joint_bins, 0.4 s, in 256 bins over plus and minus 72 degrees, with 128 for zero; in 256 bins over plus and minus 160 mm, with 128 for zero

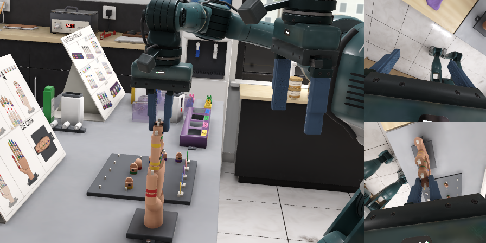R joints 101 10 -90 73 100 -95 -10, 504 -6 214, 0 -1 -100, 96 -29 0, 17. L joints -15 124 33 105 126 -94 31, 379 340 332, 0 0 -100, 0 -100 0, 110. Torso joints 361. Base. Camera 684 1033 512, -20 -94 -27, -98 19 7

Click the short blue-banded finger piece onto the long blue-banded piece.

126 128 127 129 127 130 129 1 128 128 128 128 128 128 128 255 128 128 128 128
